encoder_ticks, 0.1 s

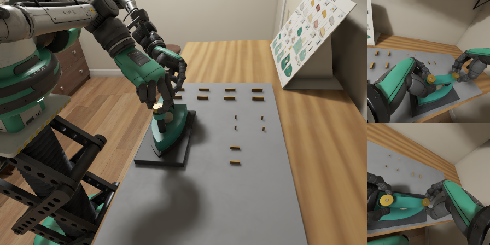R joints 122 28 -102 119 75 -95 115, 444 -41 142, -1 0 -100, 90 -44 -1, 21, tips 11 30 123, 24 68 125, 6 63 123, -10 43 56, -22 42 51. L joints 113 74 -118 134 48 -19 107, 446 65 126, 0 -82 -57, -100 0 0, 15, tips 18 -25 124, 17 -66 124, 7 -45 63, -10 -43 56, -22 -42 51. Torso joints 229. Base. Camera 615 -492 442, -19 78 -60, 98 18 -9
3436,2365,882,3405,2898,971,3357,21,11,30,123,24,68,125,6,63,123,-10,43,56,-22,42,51,3334,2891,709,3573,2593,1836,3263,15,18,-25,124,17,-66,124,7,-45,63,-10,-43,56,-22,-42,51,229,0,0,2048

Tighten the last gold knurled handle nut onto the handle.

3436,2365,882,3406,2899,970,3358,53,15,9,123,24,83,125,6,83,125,-10,41,62,-22,40,55,3330,2890,709,3574,2589,1834,3266,41,15,-7,124,14,-88,125,7,-44,69,-10,-40,62,-21,-40,55,229,0,0,2048
